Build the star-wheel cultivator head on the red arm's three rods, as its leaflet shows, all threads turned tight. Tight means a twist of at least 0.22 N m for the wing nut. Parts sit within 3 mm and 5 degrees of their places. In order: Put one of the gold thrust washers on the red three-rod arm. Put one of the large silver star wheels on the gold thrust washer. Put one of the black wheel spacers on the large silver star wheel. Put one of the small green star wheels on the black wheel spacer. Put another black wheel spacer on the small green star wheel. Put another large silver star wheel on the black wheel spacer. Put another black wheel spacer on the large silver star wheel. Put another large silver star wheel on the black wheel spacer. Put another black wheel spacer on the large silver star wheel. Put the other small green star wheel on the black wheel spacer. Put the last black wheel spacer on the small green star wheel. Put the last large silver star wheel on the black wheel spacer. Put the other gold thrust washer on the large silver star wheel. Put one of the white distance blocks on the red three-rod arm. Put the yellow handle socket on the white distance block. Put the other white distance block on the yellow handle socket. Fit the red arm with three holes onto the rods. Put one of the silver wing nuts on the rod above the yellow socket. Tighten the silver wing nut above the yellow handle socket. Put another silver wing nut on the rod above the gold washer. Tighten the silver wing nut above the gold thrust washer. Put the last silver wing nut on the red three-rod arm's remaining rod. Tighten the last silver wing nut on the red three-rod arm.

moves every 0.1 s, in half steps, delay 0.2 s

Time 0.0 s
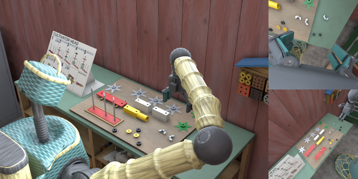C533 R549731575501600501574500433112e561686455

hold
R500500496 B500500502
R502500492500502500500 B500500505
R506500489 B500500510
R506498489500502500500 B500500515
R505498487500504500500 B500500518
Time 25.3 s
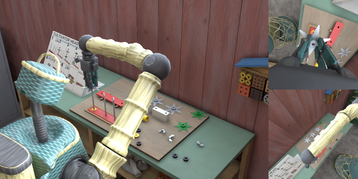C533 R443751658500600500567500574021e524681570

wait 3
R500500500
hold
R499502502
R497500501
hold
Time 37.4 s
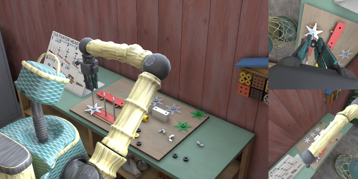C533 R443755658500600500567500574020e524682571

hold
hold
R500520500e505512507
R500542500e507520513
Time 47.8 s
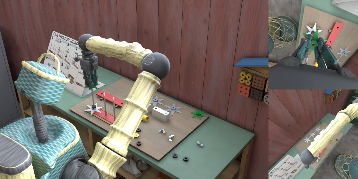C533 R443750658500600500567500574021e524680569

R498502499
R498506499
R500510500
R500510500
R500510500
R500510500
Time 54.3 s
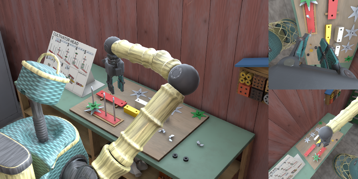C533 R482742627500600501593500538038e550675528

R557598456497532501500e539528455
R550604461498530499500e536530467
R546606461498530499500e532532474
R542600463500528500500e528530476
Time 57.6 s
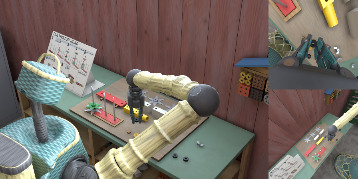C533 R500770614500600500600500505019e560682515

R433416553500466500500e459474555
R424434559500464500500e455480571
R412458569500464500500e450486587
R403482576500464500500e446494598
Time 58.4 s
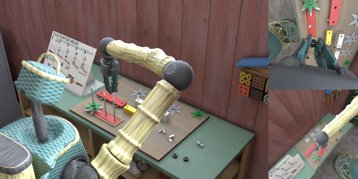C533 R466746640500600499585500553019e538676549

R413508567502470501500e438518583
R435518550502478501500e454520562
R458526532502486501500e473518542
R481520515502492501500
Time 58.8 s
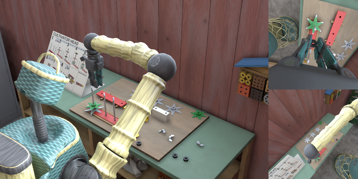C533 R446747655500600499570500571019e525679567

hold
hold
hold
R499502502
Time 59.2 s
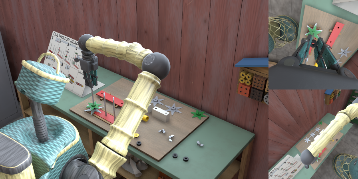C533 R443750658500600500567500574019e524680570

R499506502
R500508500
R500510500
R500512500
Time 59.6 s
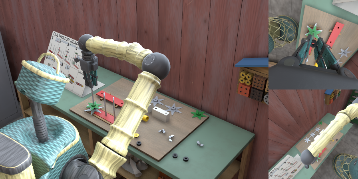C533 R443751658500600500567500574019e524681570

R500512500
R498510499
R498510499
R500510500
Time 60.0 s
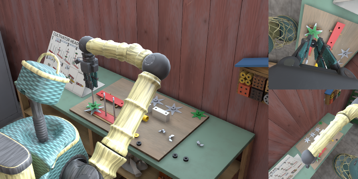C533 R443753658500600500567500574019e524681570

R500510500
R500510500
hold
R500502500
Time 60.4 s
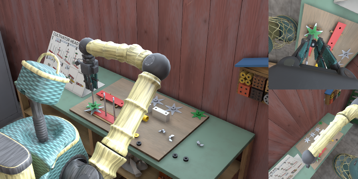C533 R443756658500600500567500574019e524682571

hold
hold
R500520500e503512506
R498540499e505518512
R500554500e506520514
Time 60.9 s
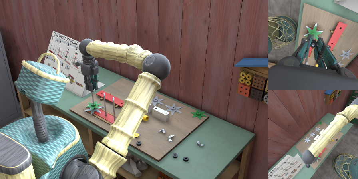C533 R443756658500600500567500574019e524683571

R500556500e506520514
R498556499e504520514
R500552500e502518513
R498540499e503514511
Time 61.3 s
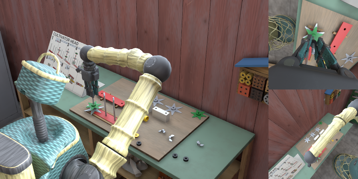C533 R443768658500600500567500574019e525687574

R498526499500500500517e502510508
R500512500
hold
hold
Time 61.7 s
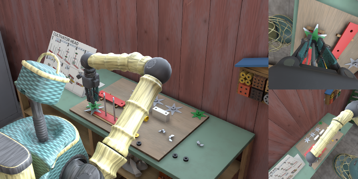C533 R443776658500600500567500574033e526690576

hold
hold
R500472500
R500442500
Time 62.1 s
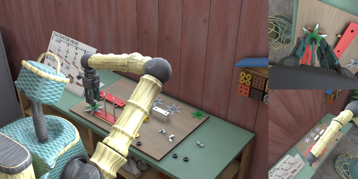C533 R443776658500600500567500574036e526690576

R500412500e496470478
R500396500e494470477
R510390507e493468476
R522400514e495474479
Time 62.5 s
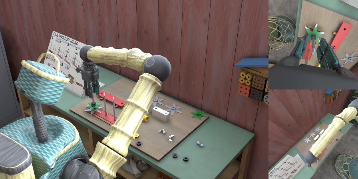C533 R443759658500600500567500574036e525683572

R553448533e509498491
R582504550500500500503e525526504
R595540559e533542511
R592550558e531544514
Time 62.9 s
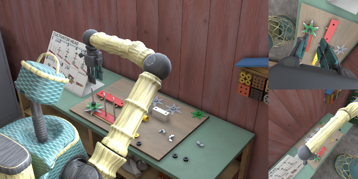C533 R454747665500600500567500574037e527683569

R589550554e526544516
R588550556e524544515
R591552555e523546517
R591552555e520546517
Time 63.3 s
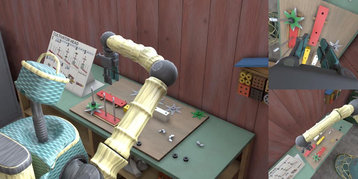C533 R474757677499600500567501574039e533693573

R591552555e515546519
R588552556501500498503e511546522
R586552555e508548523
R579552548e507546522
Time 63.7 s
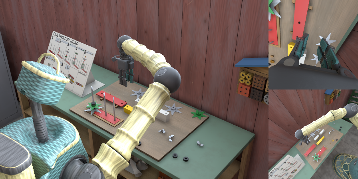C533 R494768689499600499567501574042e537703577

R555554533e507540517
R530552520
R510532507
R501510503
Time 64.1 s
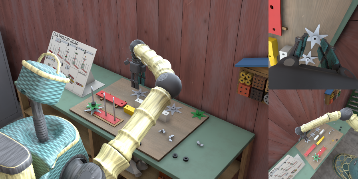C533 R506780697500600499567501574042e538712581

hold
hold
hold
R497518501
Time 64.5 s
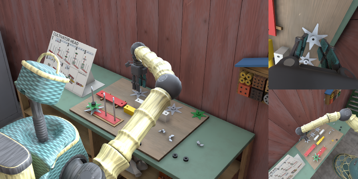C533 R507781697500600500567500574042e538712582

R496536500
R497542501
R500534500e507520504
R498518499
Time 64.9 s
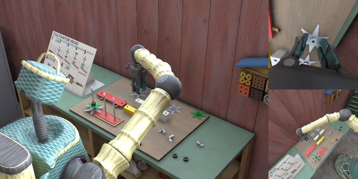C533 R506787697500600500567500574042e538714582

hold
hold
R500498500500500500473
R500500500
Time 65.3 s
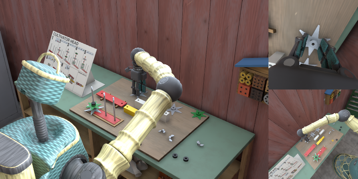C533 R506790697500600500567500574042e539716583

hold
hold
hold
R500500500500500500492
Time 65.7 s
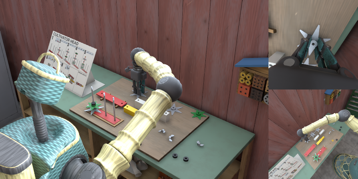C533 R506790697500600500567500574021e539716583

hold
hold
R491474495
R478446486
R452426470e495454479
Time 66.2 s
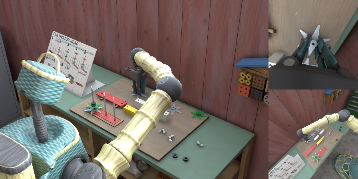C533 R506789697500600500567500574021e539715582

R432422457e494450477
R421422452e491446475
R418424450e485444476
R414426448e483444477
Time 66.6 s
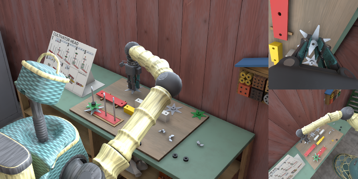C533 R495774690501600501567499574021e537704577

R415428446e480446478
R415428446e479450480
R414430448e476452481
R409440445e473454483
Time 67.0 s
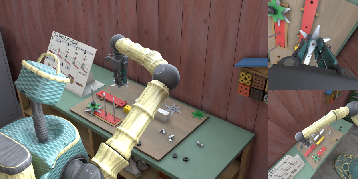C533 R476758679501600501567499574021e533692572

R405454441e472458485
R403474440e472464490
R407492444e472472497
R429512458e481484501
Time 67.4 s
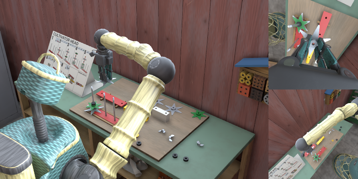C533 R456746666500600501567499574021e527682569

R454522471e491496504
R480518487
hold
hold
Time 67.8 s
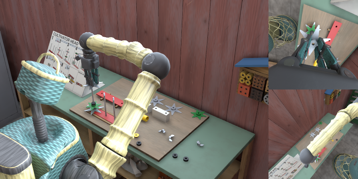C533 R443749658500600500567500574021e524680569

R498498499
hold
hold
R500502500
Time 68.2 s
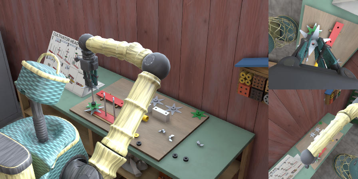C533 R443749658500600500567500574021e524680569

R499506502
R499510502
R500510500
R500510500
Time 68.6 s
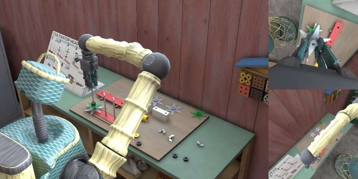C533 R443750658500600500567500574021e524681570

R500510500
R498510499
R498510499
R501510498
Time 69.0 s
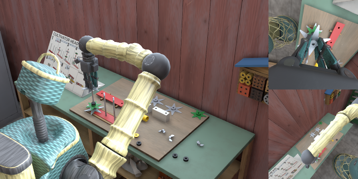C533 R443753658500600500567500574021e524681570

R501510498
R500508500
hold
hold
